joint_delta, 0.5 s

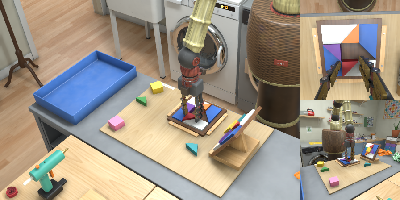R joints 30 47 20 88 1 25 -14, 557 -299 52, 0 0 -100, 29 96 1, 54. Torso joints 414. Camera 1734 113 1194, -68 -35 -64, -37 92 -10

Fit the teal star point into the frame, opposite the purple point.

R498501478520496499502500
